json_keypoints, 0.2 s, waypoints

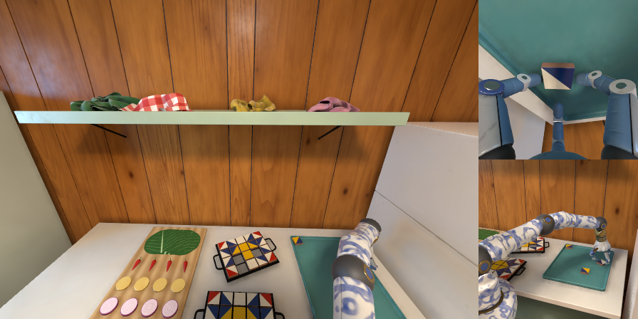R 656 -387 22, 21 -14 -97, 81 57 9, 60, tips 0 -38 140, 33 19 140, -33 19 139. Base. Camera 33 154 769, 94 3 -35, 4 -100 0
{"arm": {"points": [631.1, -370.7, 138.7, 623.4, -410.1, 18.7, 688.6, -364.2, 26.2], "thumb": [0.0, -38.1, 140.0], "index": [33.4, 19.0, 139.6], "middle": [-32.6, 18.6, 139.2]}, "base": [0.0, 0.0, 0.000]}

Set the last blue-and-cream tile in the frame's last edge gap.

{"arm": {"points": [631.0, -370.8, 138.7, 624.0, -410.0, 18.8, 688.2, -364.8, 26.2], "thumb": [0.0, -37.5, 139.8], "index": [31.9, 18.4, 138.1], "middle": [-31.7, 18.1, 137.8]}, "base": [0.0, 0.1, 0.000]}
